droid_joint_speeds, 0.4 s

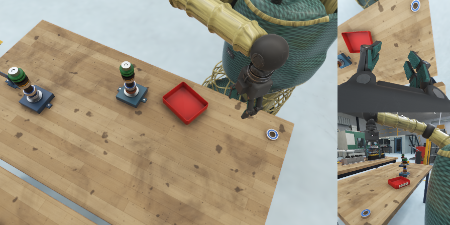R joints 122 -8 101 92 122 95 -75, 415 354 285, 0 0 -100, 2 100 0, 69. Torso joints 397. Camera 805 639 966, -20 -44 -87, -92 39 1

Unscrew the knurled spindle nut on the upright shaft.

[-0.01, 0.31, -0.13, 0.16, 0.02, -0.03, 0.36, 0.47, 0.000]
